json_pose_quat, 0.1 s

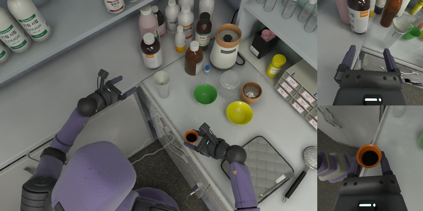R 342 -191 58, 32 81 -50, 93 -37 0, 43. L 491 81 113, 79 -49 -37, -51 -86 4, 68. Camera 76 -211 923, 39 17 -90, 21 -97 -9
{"right": {"position": [0.342, -0.191, 0.058], "rotation": [0.282, -0.717, -0.486, -0.411], "gripper": 0.043}, "left": {"position": [0.491, 0.081, 0.113], "rotation": [0.166, 0.800, -0.209, 0.537], "gripper": 0.068}}

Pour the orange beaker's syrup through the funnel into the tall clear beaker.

{"right": {"position": [0.375, -0.175, 0.081], "rotation": [0.268, -0.732, -0.462, -0.423], "gripper": 0.040}, "left": {"position": [0.491, 0.082, 0.113]}}
